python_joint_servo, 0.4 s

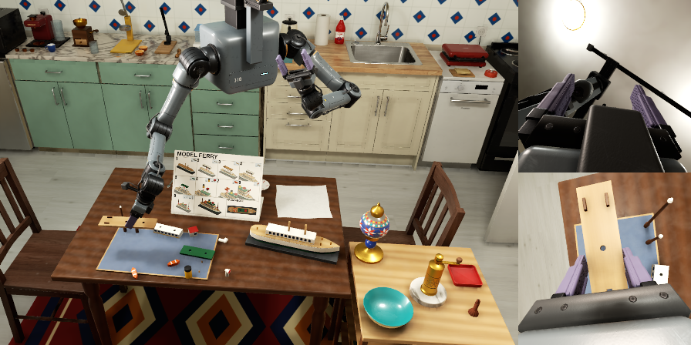R joints -16 26 28 92 -1 -95 -79, 249 -654 194, -29 -42 -86, -82 57 0, 57. L joints 51 30 -71 116 44 37 -139, 384 -10 795, -12 -45 89, 78 50 36, 94. Torso joints 618. Base. Camera 1698 -966 1379, -70 44 -56, 52 85 1
right.servo_j([-0.276, 0.456, 0.481, 1.603, -0.020, -1.657, -1.377])
right.gripper.move(0.057)
left.servo_j([0.891, 0.525, -1.245, 2.032, 0.769, 0.638, -2.426])
left.gripper.move(0.094)
torso.move(0.618)
base.move(0.000, 0.000, 0.000)

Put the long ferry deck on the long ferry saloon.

right.servo_j([-0.277, 0.457, 0.478, 1.605, -0.019, -1.658, -1.375])
right.gripper.move(0.047)
left.servo_j([0.891, 0.528, -1.245, 2.033, 0.768, 0.638, -2.425])
base.move(0.033, 0.088, 0.000)
